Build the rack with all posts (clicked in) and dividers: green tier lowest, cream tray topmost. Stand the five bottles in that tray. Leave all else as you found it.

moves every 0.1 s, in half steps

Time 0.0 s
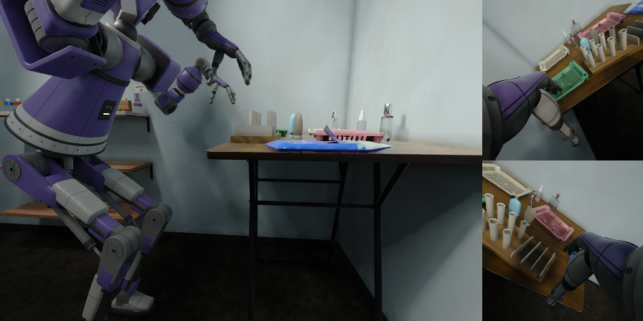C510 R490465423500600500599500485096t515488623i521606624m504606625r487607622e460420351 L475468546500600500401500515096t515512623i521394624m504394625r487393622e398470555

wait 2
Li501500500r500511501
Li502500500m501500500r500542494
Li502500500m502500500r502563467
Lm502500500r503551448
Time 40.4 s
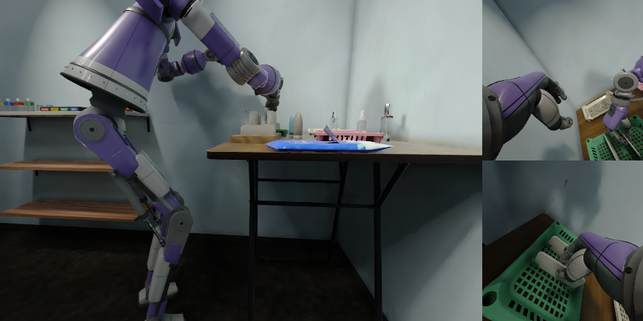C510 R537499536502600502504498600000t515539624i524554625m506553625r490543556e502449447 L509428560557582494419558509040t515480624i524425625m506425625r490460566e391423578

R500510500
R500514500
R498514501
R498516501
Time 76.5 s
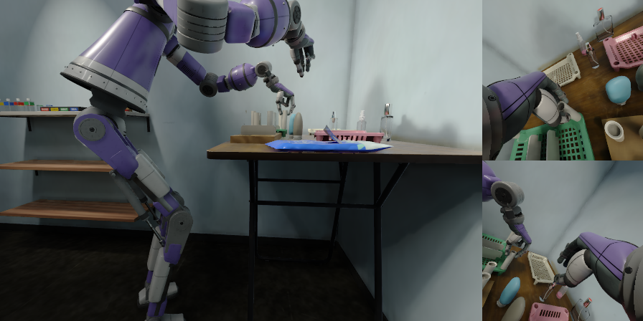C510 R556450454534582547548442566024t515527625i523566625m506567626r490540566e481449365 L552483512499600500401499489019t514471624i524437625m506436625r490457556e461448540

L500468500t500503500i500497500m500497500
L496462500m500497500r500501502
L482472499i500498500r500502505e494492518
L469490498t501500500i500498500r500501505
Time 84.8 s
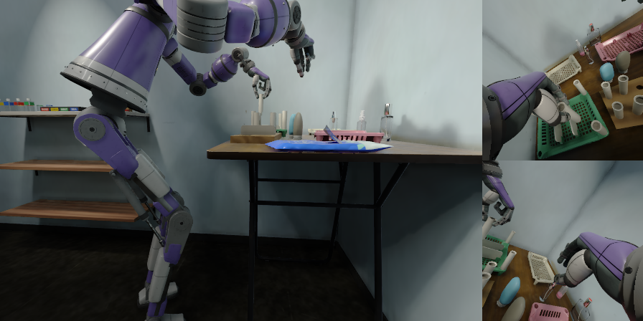C510 R556450454534582547548442566024t515527625i523566625m506567626r490540566e481449365 L525464528500600499400500500014t514470624i524441626m506439625r490457556e440443562

L497520612502492499500t503479493i498512496m500509496
L497522614502492499500
L497522612500492500500i498511496
L496522610500492500500
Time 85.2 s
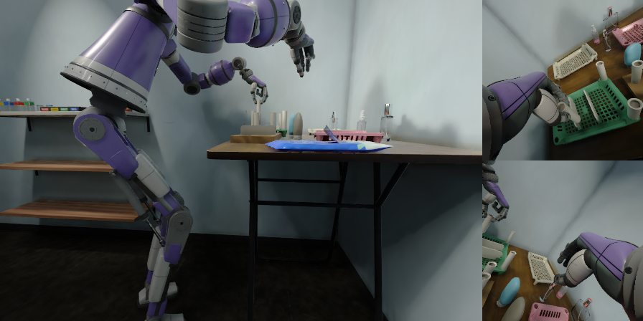C510 R556450454534582547548442566024t515527625i523566625m506567626r490540566e481449365 L524468551500600500400500495014t514469624i524442626m506439625r490457556e431441568

L496522610500494500500
L497520607502494499500
L496522601502494499500
L498528572500494500500
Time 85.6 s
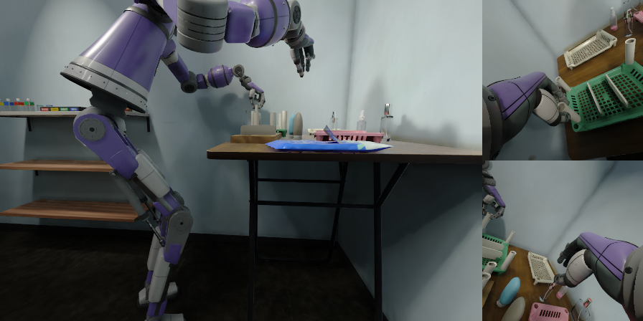C510 R556450454534582547548442566024t515527625i523566625m506567626r490540566e481449365 L523473573500600500400500491014t514469624i524442626m506439625r490457556e426438571

L499534539
L501528513
L501514502502500499500t503485496i498508497m500506498
L500506500
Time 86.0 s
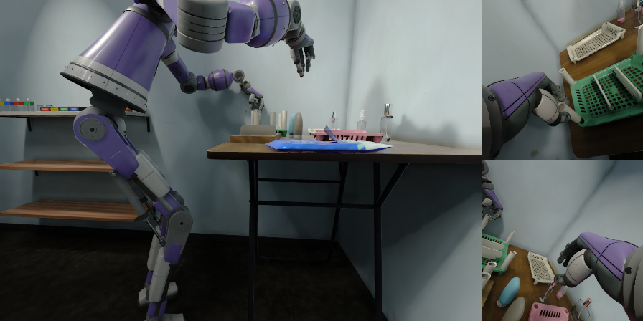C510 R556450454534582547548442566024t515527625i523566625m506567626r490540566e481449365 L523478578500600500401500489014t514470624i524442626m507439625r490457556e426439571

hold
L500502500i498509497
hold
hold
L497500497497500499500
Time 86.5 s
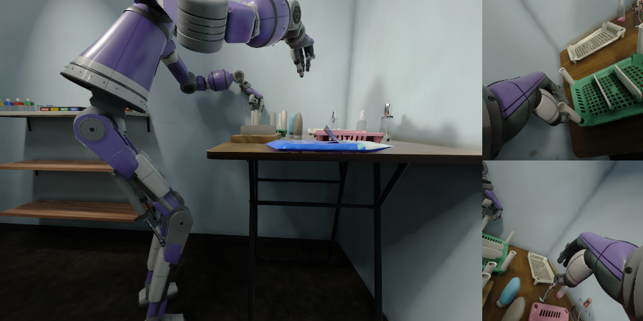C510 R556450454534582547548442566024t515527625i523566625m506567626r490540566e481449365 L523478578500600500401500489014t515470624i524441626m507439625r490457556e426440571

L494502496496500500500
L493504499496500500500
L497508499
L500512500
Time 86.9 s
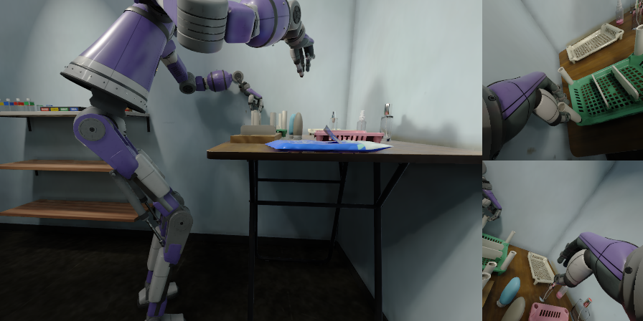C510 R556450454534582547548442566024t515527625i523566625m506567626r490540566e481449365 L522479577500600498401500489014t515470624i524441626m507439625r490457556e425440571

L500516500
L500516500
L500514500
L500508500
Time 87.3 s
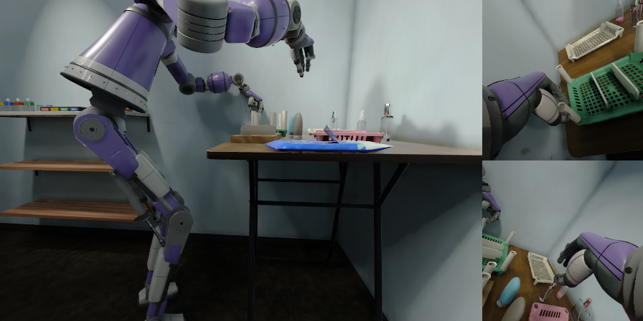C510 R556450454534582547548442566024t515527625i523566625m506567626r490540566e481449365 L522482577500600497401500489014t515470624i524441626m507439625r490457556e425441570

hold
hold
hold
L500510500
L500516500
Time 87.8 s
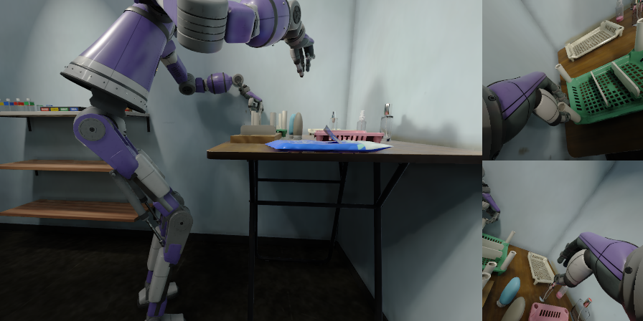C510 R556450454534582547548442566024t515527625i523566625m506567626r490540566e481449365 L522484577501600498401500489014t515470624i524441626m507439625r490457556e424441570

L500514500
Lt503484495i498510496m499507497
Lt503482494i498511496m499508497
Lt503480494i498512496m499509497
Lt502484495i498509497m500507497
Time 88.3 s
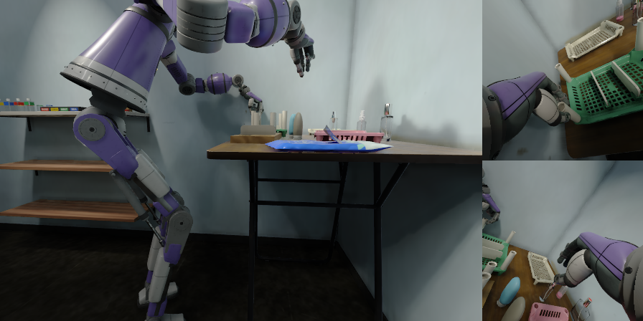C510 R556450454534582547548442566024t515527625i523566625m506567626r490540566e481449365 L523484578501600498401501489013t515470624i525442626m506440625r490457556e425442570

L497506499t501495499i499503499m500502499
L500502500t500501500i500499500m500499500
L500502500t500501500i500498500m500498500
L500500500t500501500i500498500m500498500
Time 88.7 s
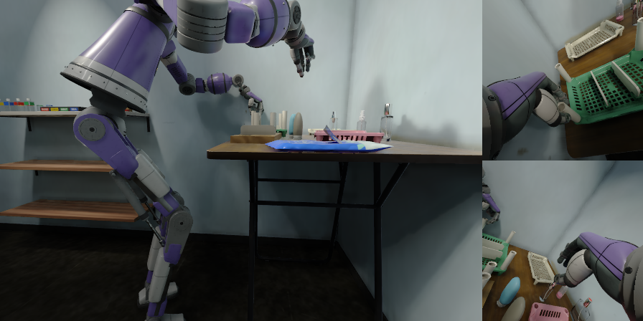C510 R556450454534582547548442566024t515527625i523566625m506567626r490540566e481449365 L523484577500600498401500489018t514472625i524440626m506438625r490457556e425442570

L499492498t500502500i500498500m500497500
L500482500t500505500i500493500m500495500r500501502
L501470502t501504500i499493500r500501505
L496462502t501500500r500501505
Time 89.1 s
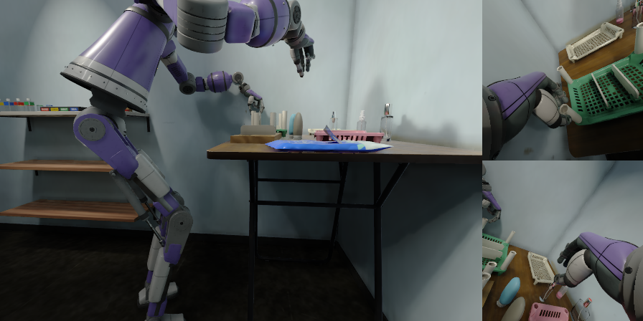C510 R556450454534582547548442566024t515527625i523566625m506567626r490540566e481449365 L522479577501600498401500489027t515476625i524433626m506433625r490458559e425441570

L480472499r500501505
L465490499r500501505
L471506499r500502504
L489512500r500501503
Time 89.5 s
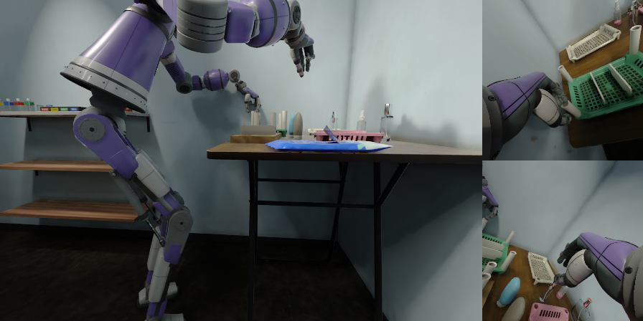C510 R556450454534582547548442566024t515527625i523566625m506567626r490540566e481449365 L517478577501600498401500489026t515474625i523432626m506433625r490460565e420439572

L497520499
L498524501
L494536500m500499501e494504500
L490544502
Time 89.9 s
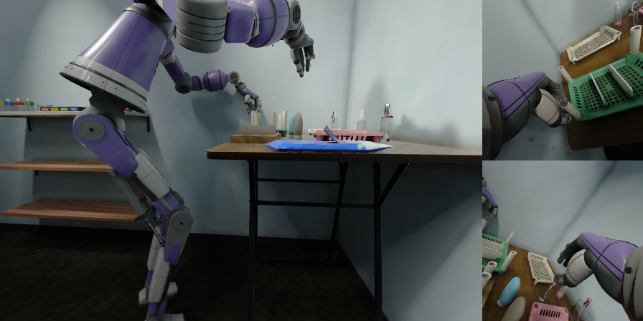C510 R556450454534582547548442566024t515527625i523566625m506567626r490540566e481449365 L518479577504600498401503489024t515474625i523435625m506435624r490460566e419439572

L490544502
Lm500497502
Li501497501m500496502
L492540501m500495503
L494526500i501496502
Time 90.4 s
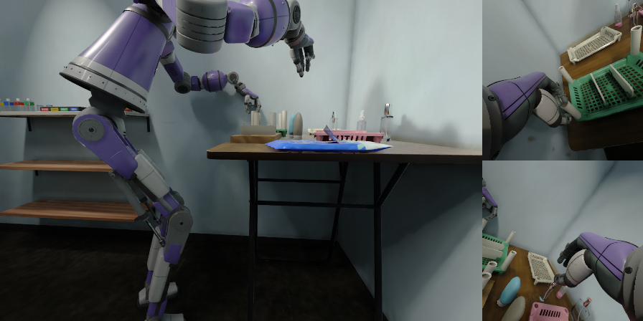C510 R556450454534582547548442566024t515527625i523566625m506567626r490540566e481449365 L518479577505600498401504489024t515474625i524435624m506435624r490460566e418439572

L496512500m500494504
L499500498i500496502
L500488500m500495503
L502482499i500498500
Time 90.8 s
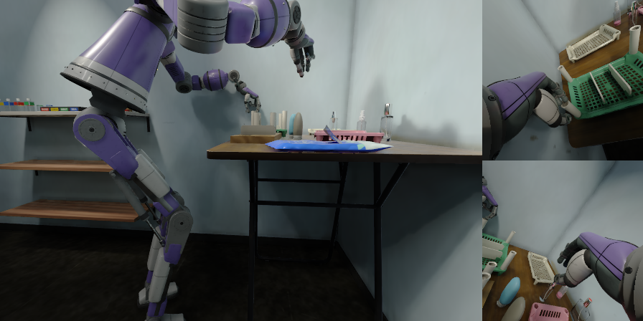C510 R556450454534582547548442566024t515527625i523566625m506567626r490540566e481449365 L517477577501600498401501489028t515474625i524430627m506430627r490460566e419439573

L502478499i500501499m500499500
L500486500i500502499m500503498
hold
L500500500
Li500501500
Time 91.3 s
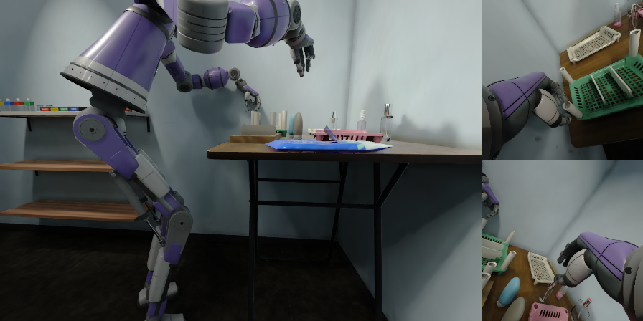C510 R556450454534582547548442566024t515527625i523566625m506567626r490540566e481449365 L517474577500600498401500489027t515474625i524432626m506432626r490460566e420437573

L499500498t500503500i500498500m500498500
L489492489t500507500i500493500m500494500
L477486477
L456486457i500496500
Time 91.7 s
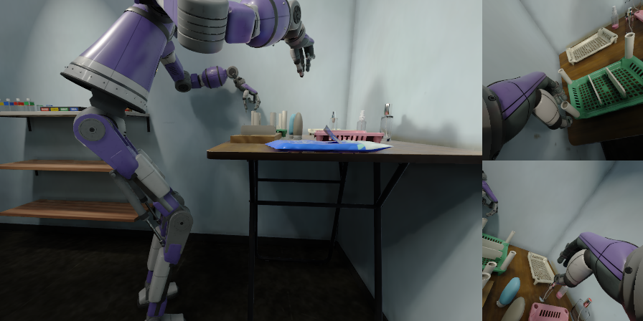C510 R556450454534582547548442566024t515527625i523566625m506567626r490540566e481449365 L514473574501600498401500489038t515480625i524426626m506427626r490460566e418437574

L438492439
L428492430
L431494433
L445496447
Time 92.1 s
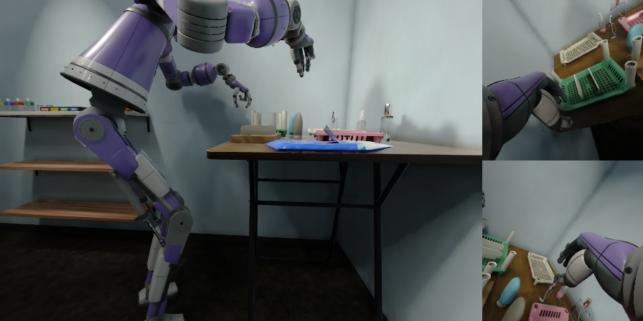C510 R556450454534582547548442566024t515527625i523566625m506567626r490540566e481449365 L501471560501600498401501489039t515481625i524426626m506426626r490460566e405434575

L462498461
L480500478
L492500492
hold
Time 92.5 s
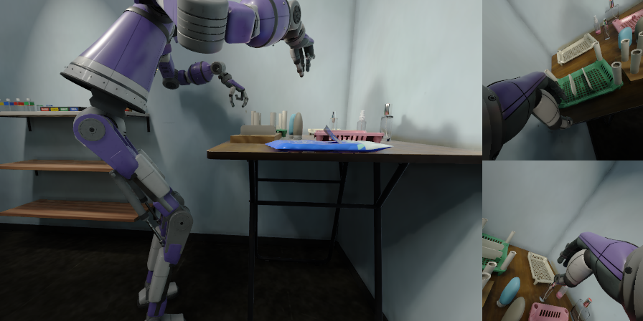C510 R556450454534582547548442566024t515527625i523566625m506567626r490540566e481449365 L497471557501600498401500489039t515481625i524426626m506426626r490460566e401433576

hold
hold
hold
B501499494
B503497484
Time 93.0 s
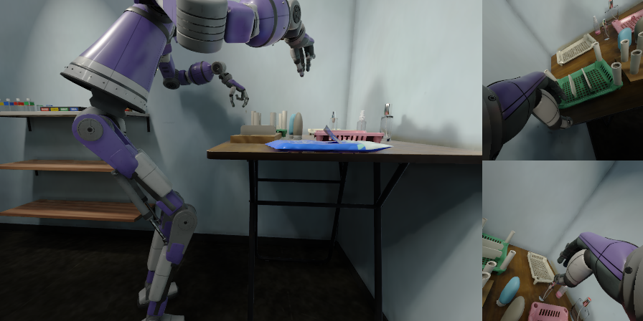C510 R556450453534582546548442566024t515527625i523566625m506567626r490540566e481449364 L498471556501600498400500490039t515481625i524426626m506426626r490460566e401433576

B505494471
B506491460
B508489449
B509487438
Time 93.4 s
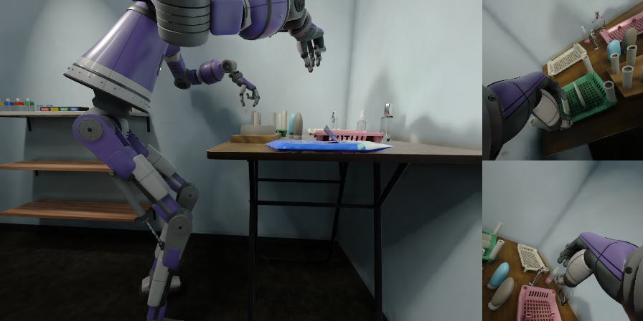C510 R559450433540582542556442559024t515527625i523566625m506567626r490540566e474449356 L514471542500600498400500503039t515481625i524426626m506426626r490460566e418433575

B511486431
B511485427
B512484421
B512483418
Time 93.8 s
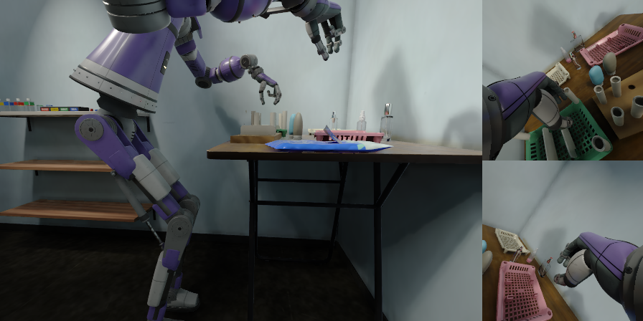C510 R558450398548582532568442546024t515527625i523566625m506567626r490540566e459449341 L537471514499600498403500524039t515481625i524426626m506426626r490460566e449433567

B512482417
B512483419
B512483421
B511485427
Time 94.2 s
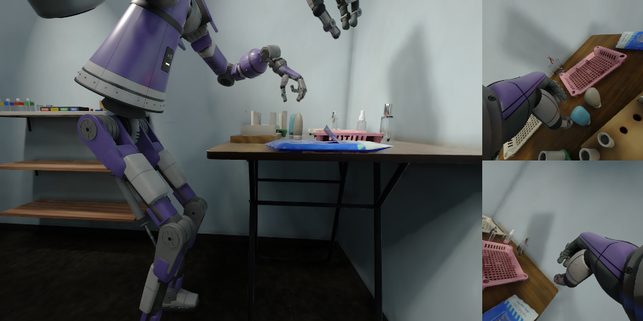C510 R548450362554582521576442529024t515527625i523566625m506567626r490540566e438449329 L555471480499600498411500546039t515481625i524426626m506426626r490460566e482433551

B510486435
B509488443
B507490453
B506493462
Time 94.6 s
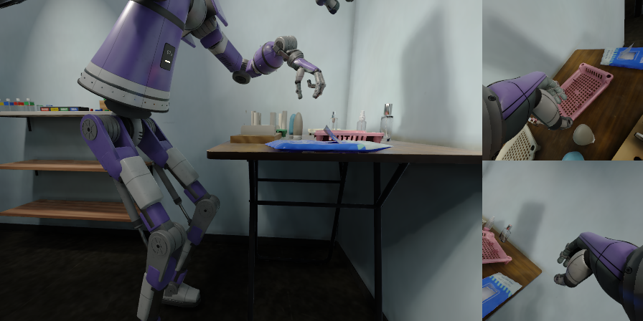C510 R537450339556582512580442517024t515527625i523566625m506567626r490540566e422449324 L562471454499600498419500559039t515481625i524426626m506426626r490460566e503433535

B504495474
B502497487
hold
hold
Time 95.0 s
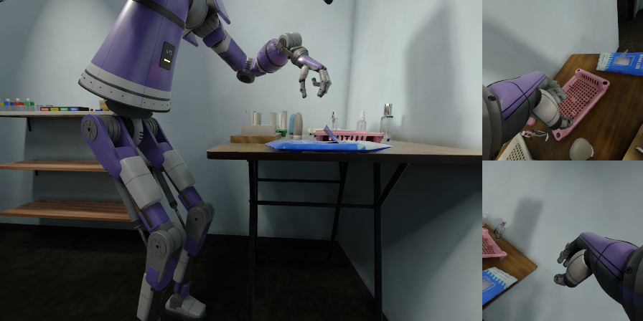C510 R534450334557582510581442514024t515527625i523566625m506567626r490540566e417449323 L563471448499600498421500562039t515481625i524426626m506426626r490460566e508433529

hold
hold
hold
R501502502 L501500497500498500500
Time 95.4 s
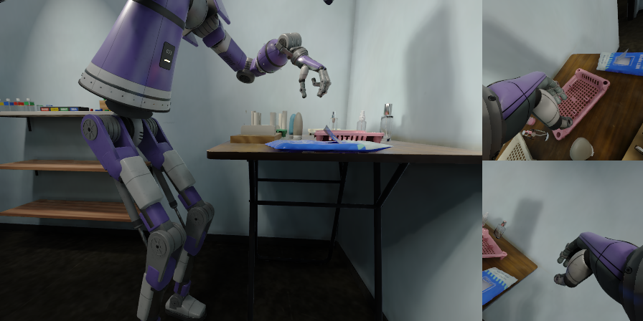C510 R534450334557582510581442514024t515527625i523566625m506567626r490540566e417449323 L563471448499600498421500562039t515481625i524426626m506426626r490460566e508433529

R509510516494494502500t500495500i500505500m500505500 L513504490500486500500
R519520535490488502500t500492500i500508500m500508500 L525510481500474500500
R529532555484480504500 L533514475500466500500
R535540570479476507500 L535514475502462499500
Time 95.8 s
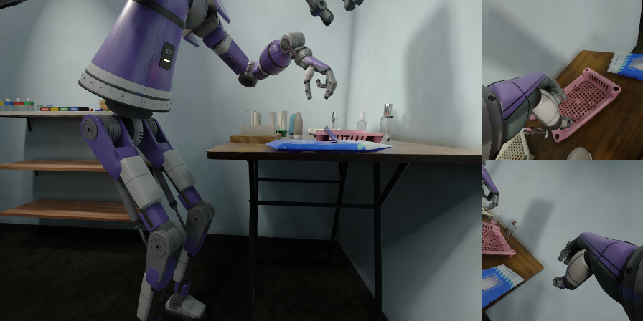C510 R538455342554584508580446527039t515520625i523574625m506574626r490540566e422450323 L568473445499600498411500546039t515481625i524426626m506426626r490460566e511438523

R538542577477472507500 L536512477502460499500
R540544581476472505500 L535514479500458500500
R539544579476472505500 L535514479500460500500
R539544579476472505500 L535514479502460499500
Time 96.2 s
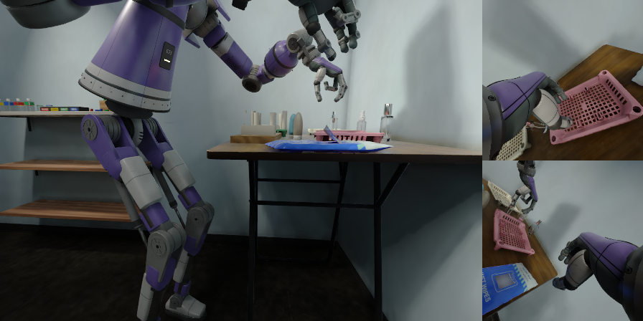C510 R546464358549587504574456551040t515519625i523574625m506575626r490540566e435453325 L576476440499600498402499519039t515481625i524426626m506426626r490460566e516446511

R538544577477472507500 L538516482502462499500
R540546581477472507500 L540516486500460500500
R540544581477472507500 L537516491500460500500
R539542579478472505500 L531514496502460499500
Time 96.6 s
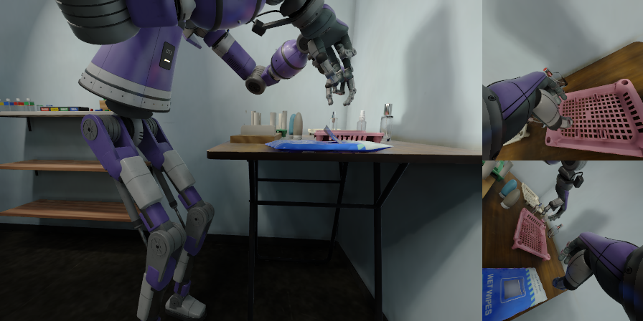C510 R554474375544590498564470571040t515519625i523574625m506575626r490540566e450456331 L583479438499600498401499490039t515481625i524426626m506426626r490460566e519450499

R539544579478472505500 L529514501502462499500
R537544580476472505500 L528516506502462499500
R538544582477472507500 L530516509500460500500
R539544579477474507500 L529514512500460500500e513496464
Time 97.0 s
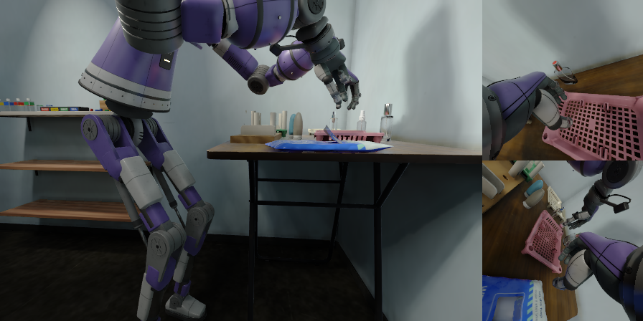C510 R562483391541591492549486586040t515519625i523574625m506575626r490540566e466456340 L589482439500600498407499462039t515481625i524426626m506426626r490460566e521451490

R538544577479474507500 L526514515502460499500
R535544574478474505500 L525514520502460499500
R523540551484482504500 L523514523500462500500
R515536531492490501500 L524512527500460500500
